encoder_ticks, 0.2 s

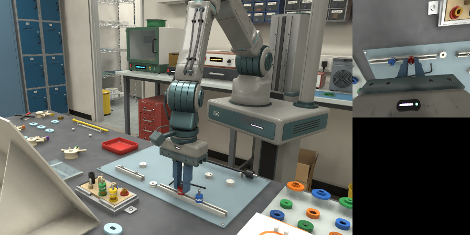R joints -16 49 12 100 -17 33 21, 541 215 34, 1 0 -100, 29 -96 0, 17. Torso joints 544. Camera 922 724 385, -56 -79 -27, -82 57 2
1872,2603,2181,3186,1856,2419,2285,17,544

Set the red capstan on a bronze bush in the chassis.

1878,2583,2188,3187,1861,2438,2279,0,544
